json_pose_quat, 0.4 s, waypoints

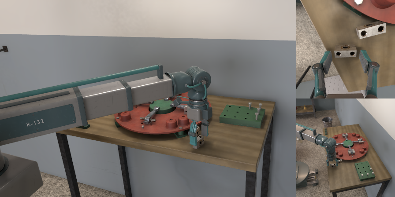R 568 -477 856, 0 0 -100, 97 -25 0, 63. Camera -374 -805 1468, 80 44 -41, 44 -89 -9
{"arm": {"position": [0.568, -0.477, 0.856], "rotation": [0.000, 0.791, 0.611, 0.001], "gripper": 0.063}}

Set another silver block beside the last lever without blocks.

{"arm": {"position": [0.567, -0.477, 0.847]}}
